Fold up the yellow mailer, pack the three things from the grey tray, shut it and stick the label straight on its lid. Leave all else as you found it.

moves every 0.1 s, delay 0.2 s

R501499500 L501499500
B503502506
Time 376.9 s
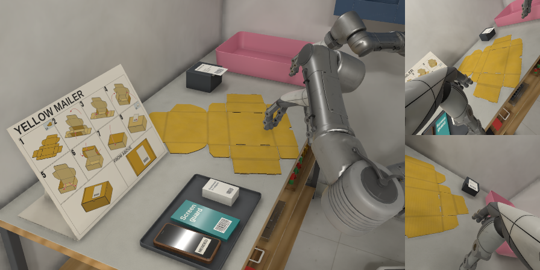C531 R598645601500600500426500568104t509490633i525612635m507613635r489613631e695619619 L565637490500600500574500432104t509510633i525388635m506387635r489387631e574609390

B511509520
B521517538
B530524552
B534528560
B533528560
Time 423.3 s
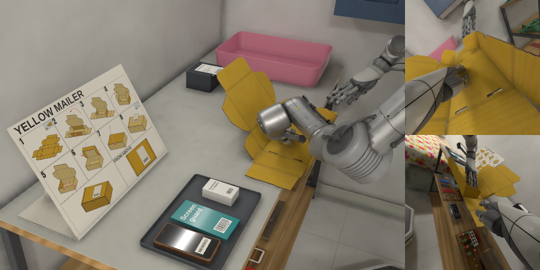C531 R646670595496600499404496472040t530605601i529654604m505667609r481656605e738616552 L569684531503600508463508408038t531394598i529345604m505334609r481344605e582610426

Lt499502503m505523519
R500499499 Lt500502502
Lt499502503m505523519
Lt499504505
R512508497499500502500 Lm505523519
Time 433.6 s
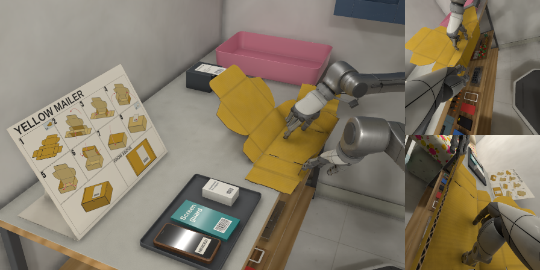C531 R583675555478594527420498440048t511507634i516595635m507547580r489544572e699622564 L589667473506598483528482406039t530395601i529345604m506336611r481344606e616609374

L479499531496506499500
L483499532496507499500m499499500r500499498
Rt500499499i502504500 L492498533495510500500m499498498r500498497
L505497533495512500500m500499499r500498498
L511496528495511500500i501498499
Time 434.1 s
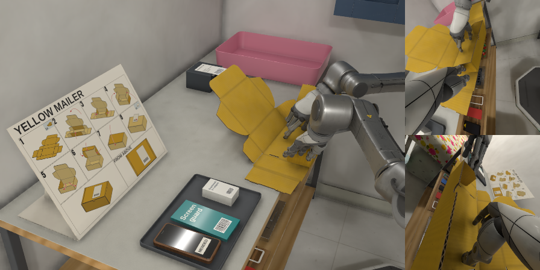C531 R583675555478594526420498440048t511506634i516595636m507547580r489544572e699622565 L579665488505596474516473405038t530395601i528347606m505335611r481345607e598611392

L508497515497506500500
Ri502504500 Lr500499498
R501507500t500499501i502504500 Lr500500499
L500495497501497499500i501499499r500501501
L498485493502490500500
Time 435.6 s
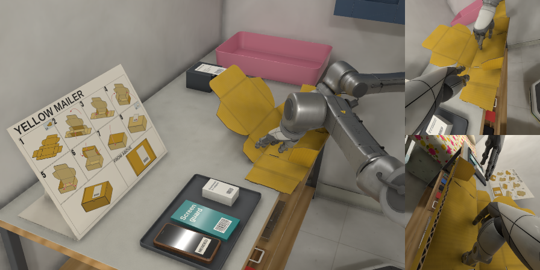C531 R583675555478594527420498440048t511506634i516595635m507547580r489544572e699622564 L554664483504599490528490405040t530395601i529343603m505334610r481344605e594605385

L461529508510500503500
Ri502506500 L470536511511500504500
L482535512510500504500
L496524512506500503500
L506512513503500501500
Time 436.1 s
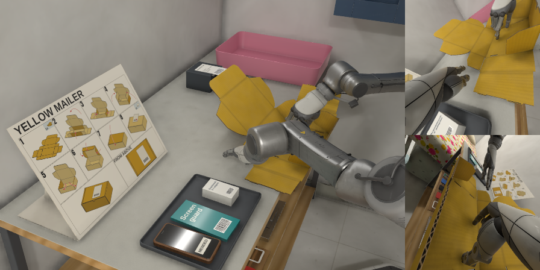C531 R583675555478594527420498440048t511506634i516595635m507547580r489544572e699622564 L536679486499600506528506404040t530395601i529343603m505334610r481344605e591607391

L512505517
L514497514
L516488505499500500500
L519480497497500500500i500501501
Ri502507500 L526476496495500499500i503500500
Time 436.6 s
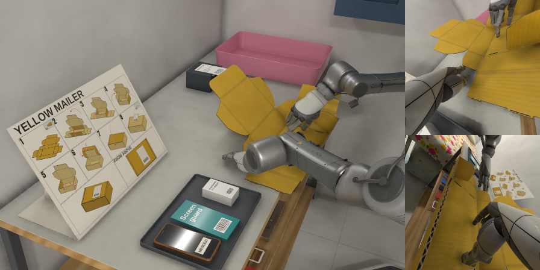C531 R583675555478594527420498440048t511506634i516595636m507547580r489544572e699622564 L541681493498600510529510405040t530395601i527344604m505334610r481344605e594610394

L531475499493501498500i503501500
L534477504491501498500i504499498e509505501
Ri502507499 L533479510489501497500i503499498e504507512
Rt500502500i501501500 L531482517487500496500i503498497
Rt500507500i500493500m500500498r500500498 L526484525486501496500i502498496
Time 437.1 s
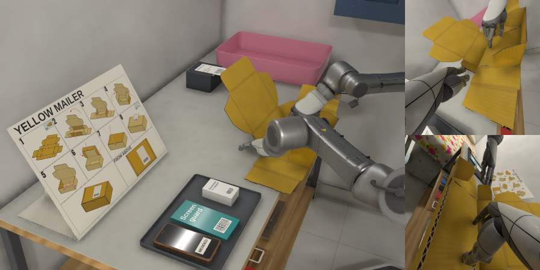C531 R583675555478594527420498440049t511507634i516597636m507547580r489544572e699622564 L556670493501600497529497404038t530395601i529348608m505334610r481344605e600612393

Rt501512500i501487501m500500496r500500497 L521487533486501496500i502497495
Rt501511500i501489501r500500497 L515491531488501497500i502497494
Rt500510500m500500497r500500497 L508495518i501496493
Rt500506500i501493500m500500497r500500497 L503499496i499497496
Rt500503500i501495500m500500497r500500497 L501502469503500501500i499500500
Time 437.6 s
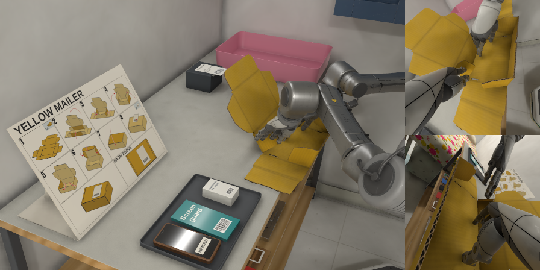C531 R583675555478594527420498440047t512508634i516596636m507547576r489544568e699622564 L565664505507597478528477407039t530395601i530345604m504335611r481344605e594615410

Rt500502500i501496500m500500497r500501497 L500502451507500502500i499501502m501499499
Rt500501500m500500499r500501499 L501501444508500502500
Rt499500500i501497500m500500501r500500501 L506501445509501502500
Rm500500503r500500502 L514504449509500502500
Ri501498500m500500503r500499503 L522508453509500502500
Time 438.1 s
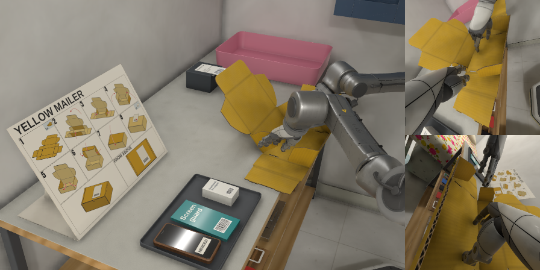C531 R583675555478594527420499440047t512508634i515596635m507547573r489545565e699622564 L565665486504599487528486405040t530395601i529345604m505334609r481344605e604610385

Rm500500503 L527511457510500503500
Rt500499500i501499501r500500502 L525510466508500503500
Rm500500502r500500502 L516506481504500501500
L506503493501500500500
hold
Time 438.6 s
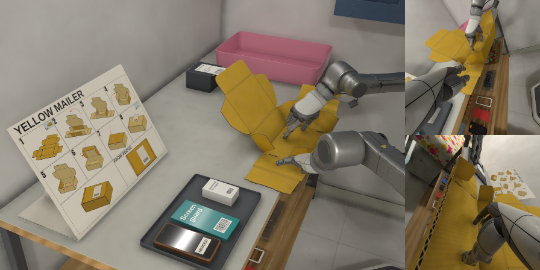C531 R583675555478594527420499440047t512508634i515596635m507547577r489544569e699622565 L577669465499600503528503404040t530395601i529345604m505334609r481344606e623602364

Rm500500501 L500500501500500500500
hold
Rr500500501
hold
hold
hold
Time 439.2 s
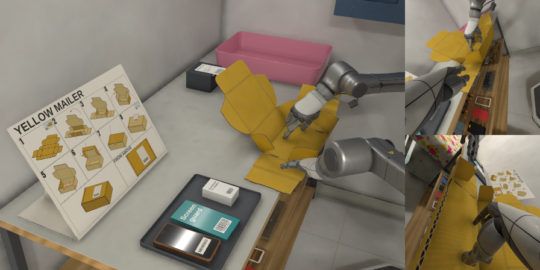C531 R583675555478594527420498440047t512508634i515596635m507547579r489544570e699622565 L577669464500600504528504404040t530395601i529345604m505334609r481344606e623602363

L502499501
hold
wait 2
Le508505503
Le521513510
Le531519516
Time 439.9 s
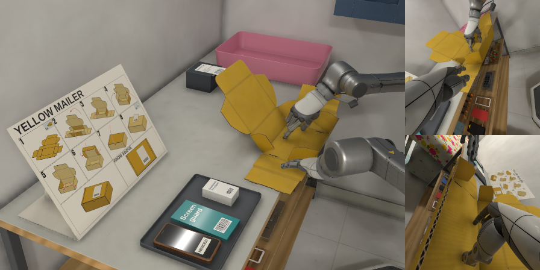C531 R583675555478594527420498440047t512508634i515595635m507547579r489544570e699622565 L577669464500600504528504404040t530395601i529345604m505334610r481344606e624603364

Le535521521
Le536522525
Le535521529
Le526515523
hold
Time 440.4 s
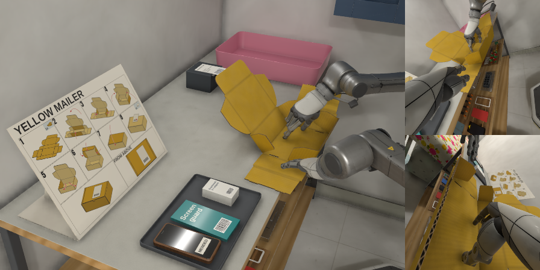C531 R583675555478594527420498440047t512508634i515596635m507547579r489544570e699622565 L577669464500600504528504404040t530395601i529345604m505334609r481344606e641613375

L500500500
hold
hold
L512513487504500501500
L524528475508500502500
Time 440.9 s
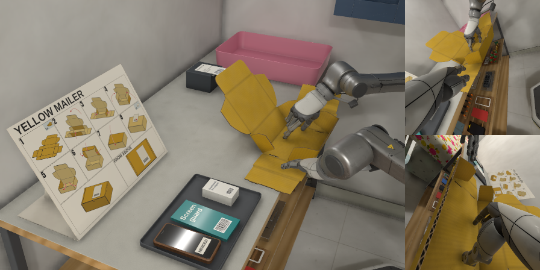C531 R583675555478594527420498440047t512508634i515596635m507547579r489544570e699622565 L577669464499600504528504404040t530395601i529345604m505334609r481344605e644615378

L528539471510500503500
L524543477510500503500e515483479
L514548487509500503500e496492489
L502548498508500502500e478501498
L484531513e471510511
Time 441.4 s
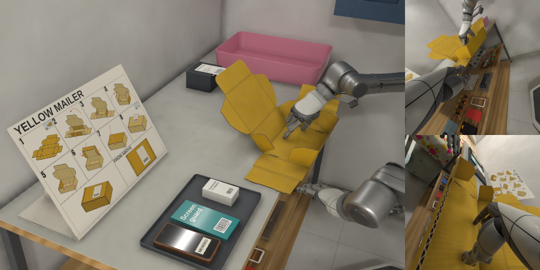C531 R583675555478594527420498440047t512508634i515596635m507547579r489544570e699622565 L588689454495598520528520406040t530395601i529345604m505334609r481344605e653607367

L472508523
L478484519
L490469510
L495463509r500500499
L494464516m499500500
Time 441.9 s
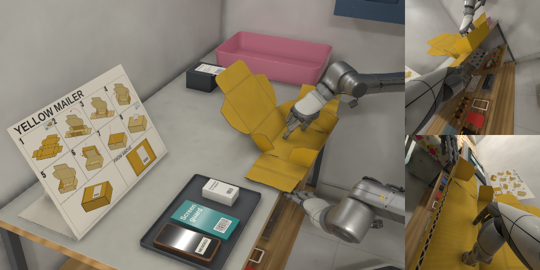C531 R583675555478594527420498440047t512508633i515596635m507547579r489544570e699622564 L579691461494597523527524407040t530395601i529345604m506334610r481344606e644610372

L495468524
L499472530499500500500e508515523
L503477535497500500500
L506480538495500499500
L508485540494500498500
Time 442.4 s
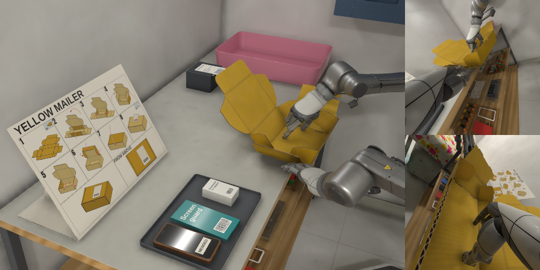C531 R583675555478594527420499440047t512508634i515596635m507547579r489544570e699622564 L578674475494598520527521406039t530395601i528346606m505334610r481344605e647616380

L510489541492500498500i501498497r500500501
L513492541489500497500i501497497
L516494538487500497500
L511497525490500498500e499509535
L504499509i501499498
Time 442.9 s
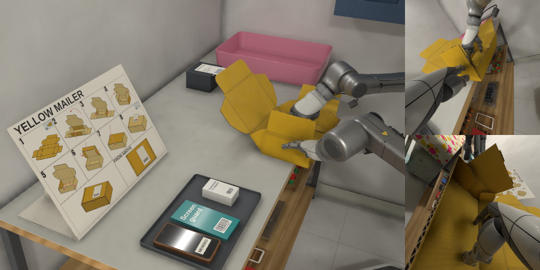C531 R583675556478594527420499440048t511507633i514595635m507547579r489544570e698622564 L583669493499600505529505404039t530395601i527346606m505334610r481344606e647624401

L494496484497501499500i502499499
L486490463i502497497
L481484453497501499500i502498497
L480479455496502499500i502498497e479488466
L480470462494505499500i501498497e469488472
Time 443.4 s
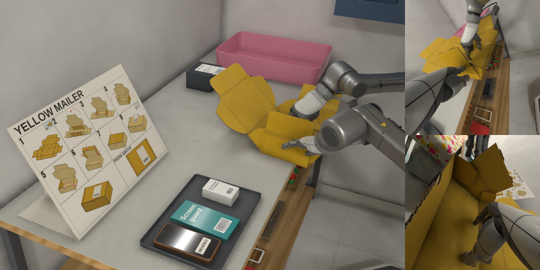C531 R583675556478594527420499440048t512507633i514595635m507547579r489544570e699622564 L579665482500600501528501404040t530395601i529345605m505334610r481344606e643622394

L480462471492507498500i500498498e458488479
L484456485490508498500e450490491
L490454499489508498500i499498498e446493505
L497452514488509498500e442496521
L503451525487509498500e436496535
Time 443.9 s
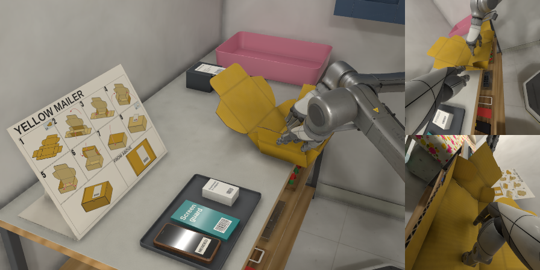C531 R583675556478594527420499440048t511507633i514595635m507547579r489544570e699622564 L570646469502599487516487402040t530395601i529343603m505334610r481344606e622617386

L505452529487508499500e426485534
L505457527488507499500e422473528
L504471518492505499500e442474517
L503486508496503499500e470483507
L502496502e489493501
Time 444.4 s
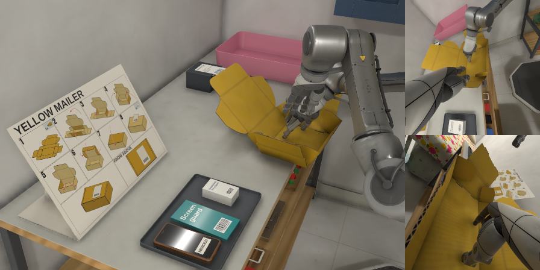C531 R583675556478594527420499440048t511507633i514595635m507547579r489544570e699622564 L572624480500594466503466406040t530395601i529344604m505334610r481344606e588608399

L501499501500500499500
hold
hold
Li500501501
Lt498510510i498506507m500509508r500502501
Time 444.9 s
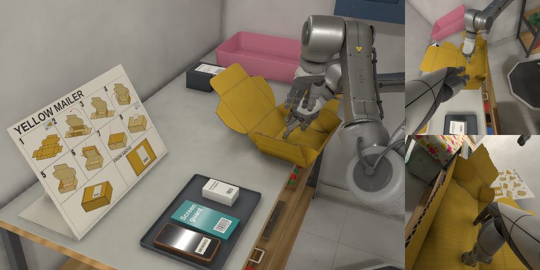C531 R583675556478594527420499440048t511507633i514595635m507547579r489544570e699622564 L572623480501594466502466406040t530395601i529344604m505334610r481344606e586607399

Lt491540529i494518517m499545525r500522516
Lt484576535i490526521m500596510r504577520
Lt482596521i490534521m502600468r507604483
Lt488571505i494525513m503564449r507579451
Lr504532449
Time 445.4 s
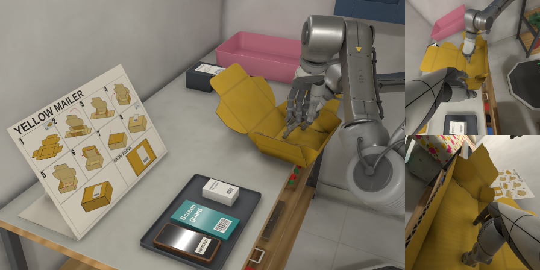C531 R583675556478594527420499440048t511507633i514595635m507547579r489544570e699622564 L572623480501594466502466406055t513483638i517379631m505444606r487443610e586607399

Lt498517496r501505475
Lm500501494r500500492
Lr500500498
hold
hold
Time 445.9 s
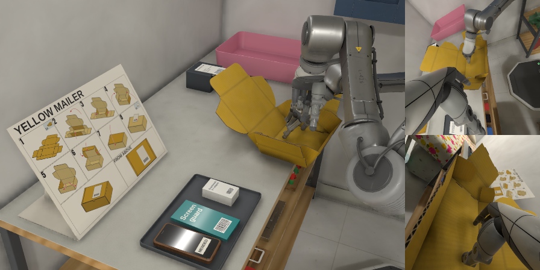C531 R583675556478594527420499440048t511507633i514595635m507547579r489544570e699622564 L572623480501594466502466406073t509510633i516387634m507453581r489456572e586607399

L499503508503504503500t501496501i500507502e494494496
L497506516506508505500t501492501i500510502e490490494
L495508519507509506500t502490501i500512501e493493496
L495509519508509506500t502490500i500511500
L495509519508509507500t502491499i500509499
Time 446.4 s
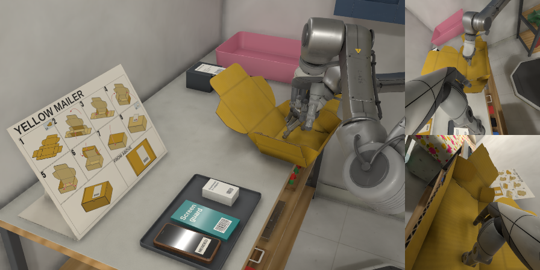C531 R583675556478594527420499440048t511507633i514595635m507547579r489544570e699622564 L570626487491596473495472404057t510500634i516400636m507453581r489457572e583604398

L496509519508510507500t502491500i500509500
L496509519508510507500t502491500i500509500
L496509518508510506500t502490500i500510500
L495509518508510506500t502490500i500510500
L495509519508509507500t501492500i500504500
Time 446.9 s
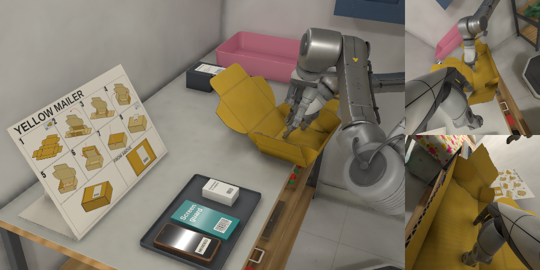C531 R583675556478594527420499440048t511507633i514595635m507547579r489544570e699622564 L566631497477597489480484403034t513485634i516416636m507453581r489457572e584605399

L495509519508509507500t499500500i500503499
L495509519508510506500t500491499i501514498m500500498r500500498
L495509518508510506500t500501500i500501500m500500499r500500499
L495509518508509507500t500499500m500500501r500500501
L495509518508509507500m500500501r500500501
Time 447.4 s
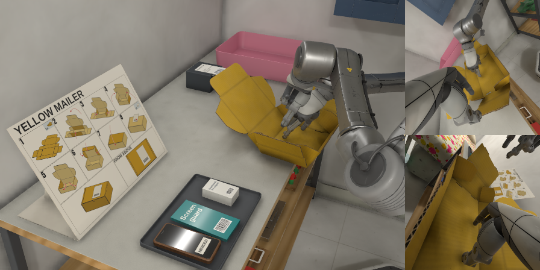C531 R583675556478594527420499440048t511507633i514595635m507547579r489544570e699622564 L562636508465593507464494407023t514478634i517424635m507453579r489457570e585606400

L495510518507510506500t500499500
L494511518507509506500
L494514517506508505500
L493519515504505503500
L493522513502502502500
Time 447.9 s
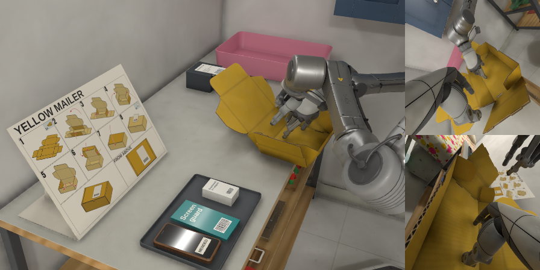C531 R583675556478594527420499440048t511507633i514595635m507547579r489544570e699622564 L559641517458588522452499412025t514478634i517420635m507453580r489457571e585607402

L495517509502501501500
L498508504
hold
hold
hold
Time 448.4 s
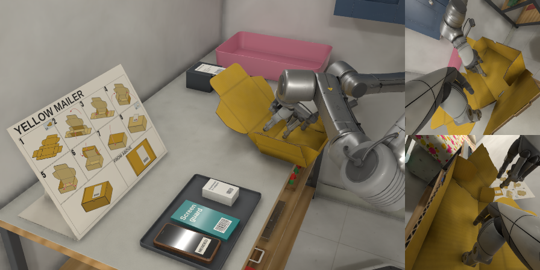C531 R583675556478594527420499440048t511507633i514595635m507547579r489544570e699622564 L556648521457587525450501414025t514478634i517420635m507453580r489457571e585608404

hold
L500500500
L500500499
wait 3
L497508503t501497500i500503500e502503505
L492517505t501496500i500505500e502504509
L491522507t501496500
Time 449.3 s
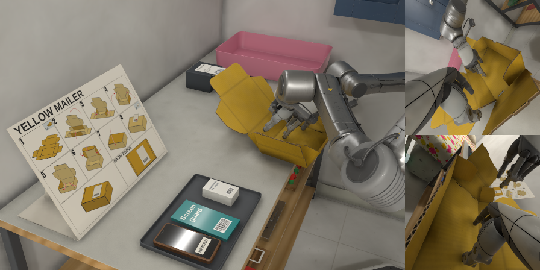C531 R583675556478594527420499440048t511507633i514595635m507547579r489544570e699622564 L556649521457587525450501414025t514478634i517420635m507453580r489457571e586608405

L491521508t501496500i500505500
L492521508i500505500
L493519508t501497500i500505500
L497512507t501497500i500505500
L501504504t501497500i500505500
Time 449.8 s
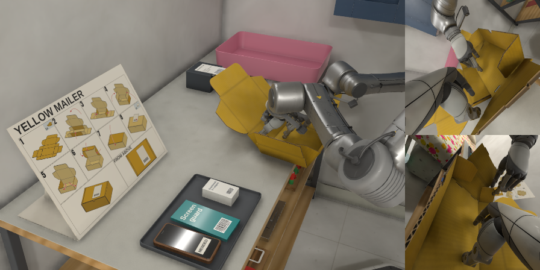C531 R583675556478594527420499440048t511507633i514595635m507547579r489544570e699622564 L551660524458587525450500414016t515472634i517428636m507453580r489457571e586610410

L503499503t501497501i500505500
L503499503t500497501i500506500
L503499503t500496500i500506500
L503499503t501494500i501506500
L503498503t501494500i501506500
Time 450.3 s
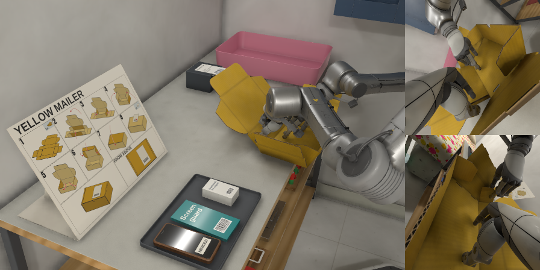C531 R583675556478594527420499440048t511507633i514595635m507547579r489544570e699622564 L551662527457587525450501414006t516467635i517437636m507453580r489457571e586611412

L503499503t501495500i501506500
L503499503t501494500
L503499503t501494500
Lt501494498i501507498
Lt501484493i503519492m500500497r500500497
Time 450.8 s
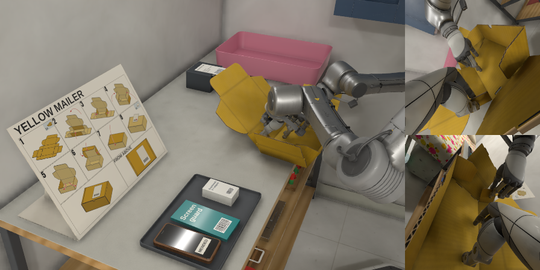C531 R583675556478594527420499440048t511507633i514595635m507547579r489544570e699622564 L553662528457587525450501414000t517460635i518443636m507453580r489457571e587611413

Lt503473487i506530485
L502500499t503469485i505532482m500500496r500500497
L506500496t504469485m500500497r500500497
L511500493t504469485i506531483m500500497r500500497
L514502491t504469485m500500497r500500497
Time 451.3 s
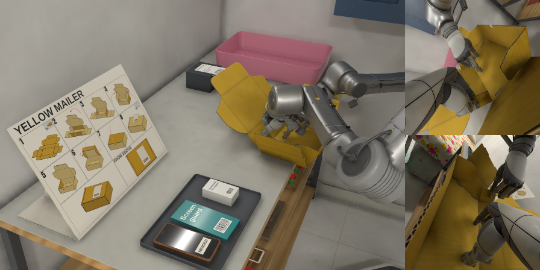C531 R583675556478594527420499440048t511507633i514595635m507547579r489544570e699622564 L553662528457587526450501414000t517459634i519446635m507453576r489457568e587612413

L514503492t504469485m500500497r500499497
L513505492t503470486m500500497r500499497
L512505493t503470486m500500497r500499497
L508504495499500500500t503470486m500500497
L505503497t503470486m500499498r500499498
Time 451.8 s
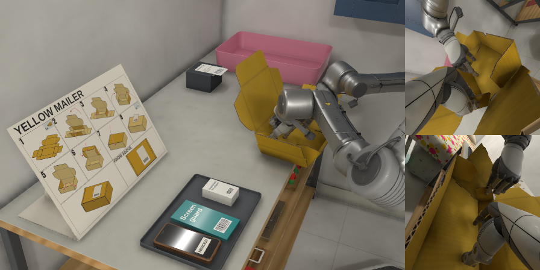C531 R583675555478594527420499440048t511507633i514595635m507547579r489544570e699622564 L560664524457587526449501414000t517458634i518446635m507453571r489455562e592614409

Lt503470486m500499498
Lt503470486m500499499r500498499
Lt503470486m500499499
Lt503470486
L501501499t503470486
L505504497t503470486
R503504500 L508506496t503470486
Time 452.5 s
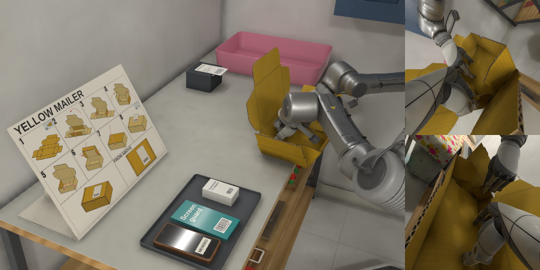C531 R583675555478594527420498440048t511507633i515595635m507547579r489544570e699622564 L561664524457587525449500414000t517458634i518446635m507451568r489453560e593614408

R503487500 L506505497t503470486
R503467500 Lt503470486
R503452498t500499500i501500500m500500502r500500501 Lt503470486
R506453496 Lt503470486
R505468497i500501500m500500501 Lt503470486
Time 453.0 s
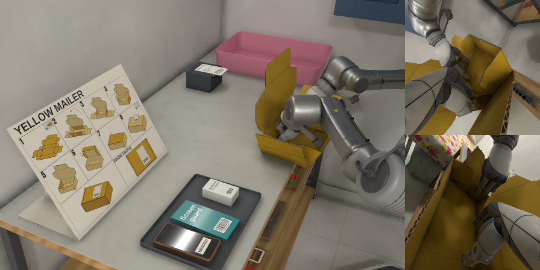C531 R584666556479594527420499440047t511507634i516595636m507547579r489544570e699621567 L563666523457587525449500414000t517458634i518446635m507451568r489453560e595615407

R503485498 L501501499t503470486
R501496499 L501501499t503470486
Lt503470486
R500499500 Lt503470486
Lt503470486
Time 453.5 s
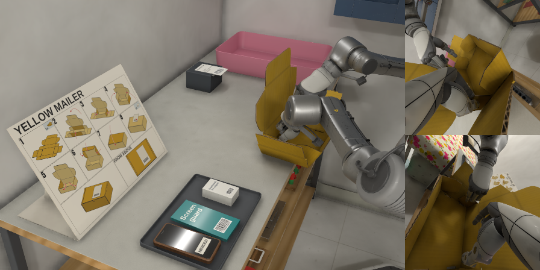C531 R585655555479594527420499440049t511506634i516596636m507547580r489544571e699620569 L563666523457587525449500414000t517458634i518446635m507451568r489453560e595615407

R501499500 Lt503470486
Lt503470486
Lt503470486
R502499500 Lt503470486
Lt503470486
Lt503470486
Lt503470486
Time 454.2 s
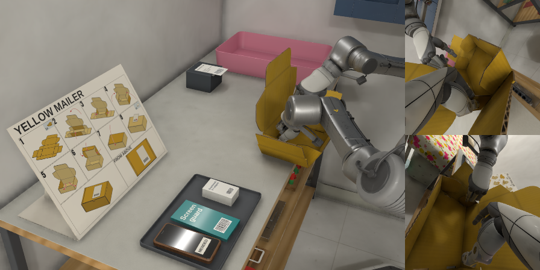C531 R586655555479594527420499440049t511506634i516596636m507547580r489544571e699620569 L563666523457587525449500414000t517458634i518446635m507451568r489453560e595615407

Lt503470486
R512498496497501500500t499496500i500504500 Lt503470486
R531496492492504501500t499493500i500507500 Lt503470486
R547494489489507502500t499492500i500507500e550500483 Lt503470486
R552493487487508502500e556497480 Lt503470486
R551494486487507502500e556493480 Lt503470486
R550497485487506501500e555488480 Lt503470486
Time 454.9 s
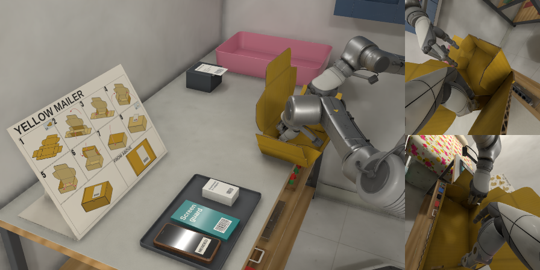C531 R602653551479597515415490448061t510498634i516604636m507547580r489544571e718620564 L563666523457587525449500414000t517458634i518446635m507451568r489453560e595615407

R548502482488506501500e553486477 Lt503470486
R546508478490506501500e551484473 Lt502470486
R535516482493504501500e538487476 Lt502470486
R517523490e517494486 Lt502470486
R503527498 Lt502470486
